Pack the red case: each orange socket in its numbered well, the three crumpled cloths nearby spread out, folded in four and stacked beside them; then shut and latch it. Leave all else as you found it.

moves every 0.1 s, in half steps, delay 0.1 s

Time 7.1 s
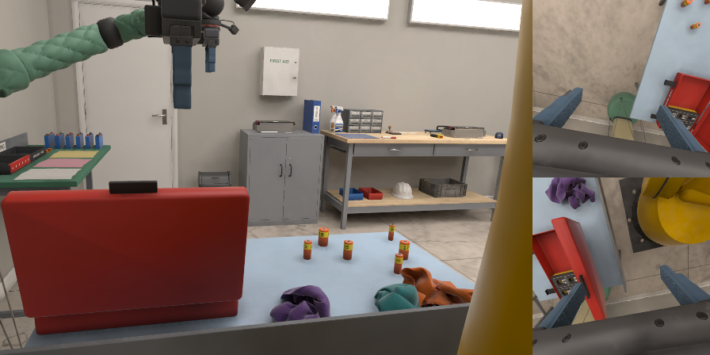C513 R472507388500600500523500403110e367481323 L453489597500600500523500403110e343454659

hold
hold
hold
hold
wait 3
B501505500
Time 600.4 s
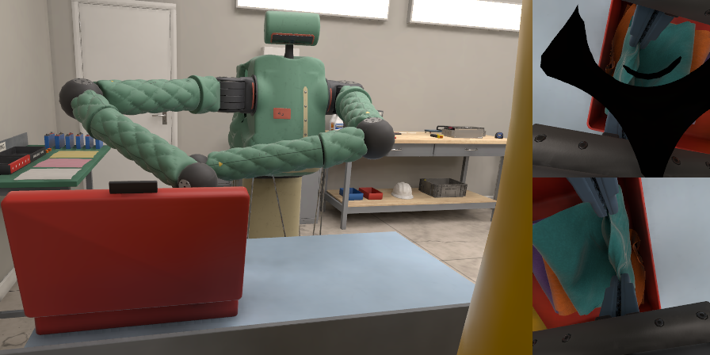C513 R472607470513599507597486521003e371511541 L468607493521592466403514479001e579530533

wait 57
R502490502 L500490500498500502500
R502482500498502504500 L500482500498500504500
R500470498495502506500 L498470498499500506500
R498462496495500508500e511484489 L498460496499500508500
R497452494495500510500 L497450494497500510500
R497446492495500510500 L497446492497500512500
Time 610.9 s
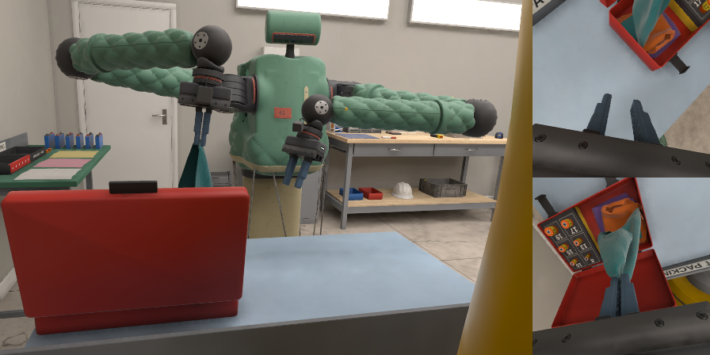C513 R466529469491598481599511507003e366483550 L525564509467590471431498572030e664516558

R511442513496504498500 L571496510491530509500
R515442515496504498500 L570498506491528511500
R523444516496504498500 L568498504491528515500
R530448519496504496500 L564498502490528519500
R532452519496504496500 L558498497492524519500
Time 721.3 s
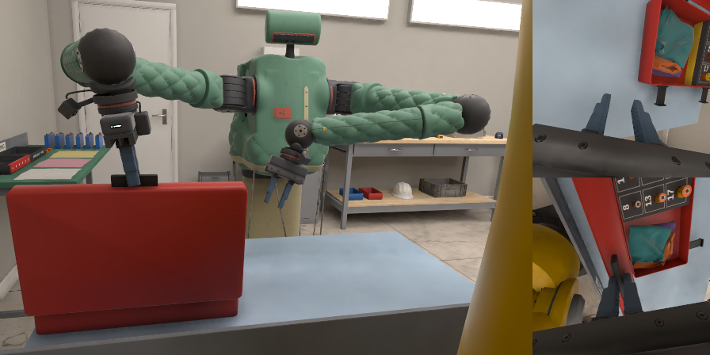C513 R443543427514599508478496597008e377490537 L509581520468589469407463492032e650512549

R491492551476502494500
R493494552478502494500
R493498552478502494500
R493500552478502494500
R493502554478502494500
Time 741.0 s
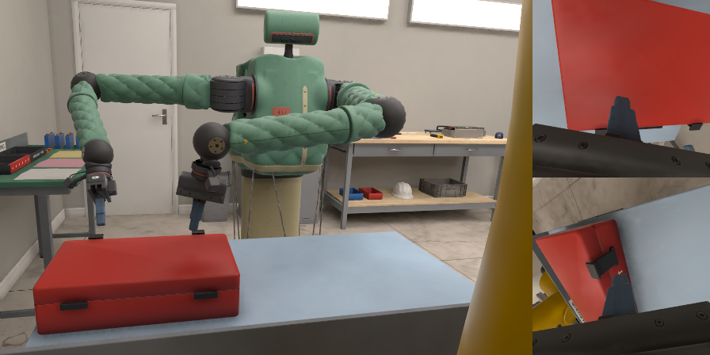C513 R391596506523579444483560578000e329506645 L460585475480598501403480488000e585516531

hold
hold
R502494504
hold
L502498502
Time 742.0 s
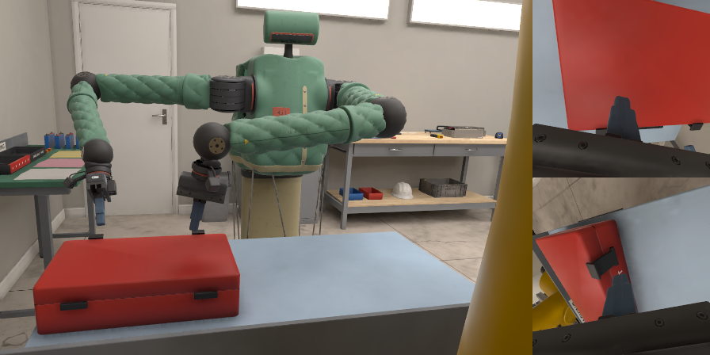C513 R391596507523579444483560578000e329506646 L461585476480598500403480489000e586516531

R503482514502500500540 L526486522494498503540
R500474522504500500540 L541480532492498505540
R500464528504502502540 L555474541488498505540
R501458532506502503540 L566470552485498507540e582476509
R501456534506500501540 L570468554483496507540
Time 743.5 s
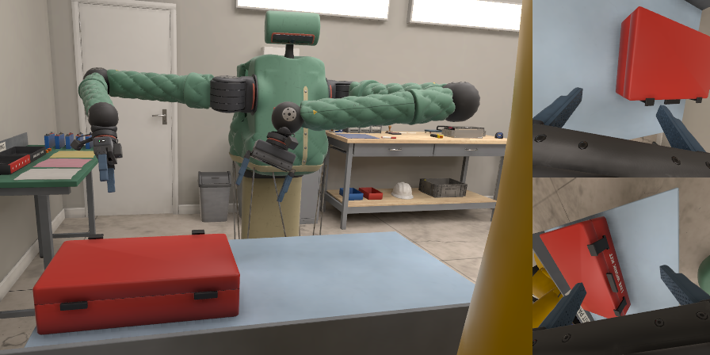C513 R390573525521586454482550585110e332501665 L498569504467589468407463492110e640504544

hold
hold
hold
hold
hold
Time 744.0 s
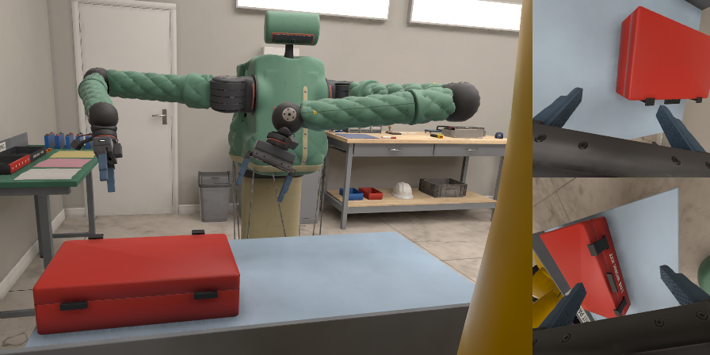C513 R391573525520586454482550585110e332501665 L499569505467589469407463492110e640504544

hold
hold
hold
hold
hold
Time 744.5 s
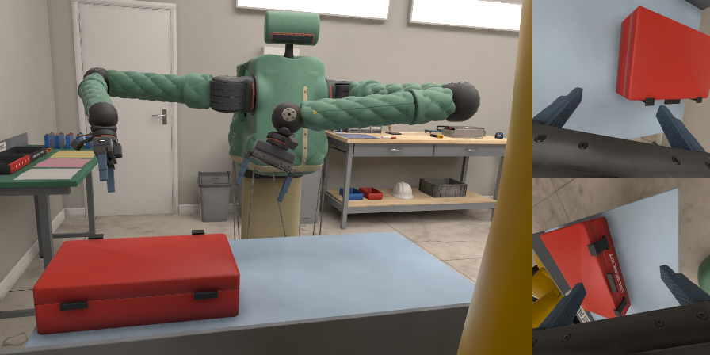C513 R390573525521586454482550585110e332501665 L498569504468589469407463492110e640504544

hold
hold
hold
hold
hold
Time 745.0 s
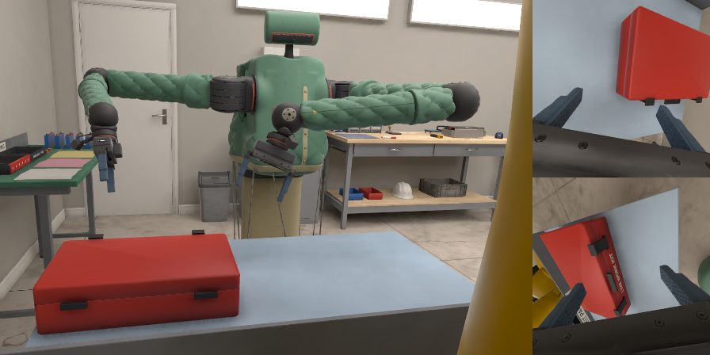C513 R390573525521586454482550585110e332501665 L498569504468589469407463492110e640504544

done
